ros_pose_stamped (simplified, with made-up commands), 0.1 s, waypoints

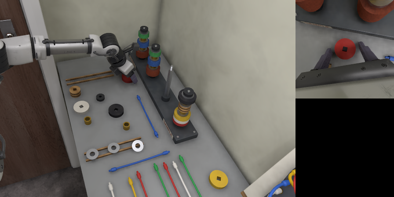R 865 135 819, 42 -5 -90, -13 -99 0, 76. Base. Camera 250 -369 1555, 57 36 -74, 61 -79 8
pose: {position: {x: 0.8651, y: 0.1355, z: 0.8192}, orientation: {x: 0.974, y: -0.064, z: 0.219, w: 0.013}}
gripper: {position: 0.0763}
base: {forward: 0.0000, left: 0.0000, turn_left: 0.000}

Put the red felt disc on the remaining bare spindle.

pose: {position: {x: 0.8651, y: 0.1358, z: 0.8186}, orientation: {x: 0.974, y: -0.061, z: 0.216, w: 0.011}}
gripper: {position: 0.0503}
base: {forward: 0.0010, left: 0.0001, turn_left: 0.001}
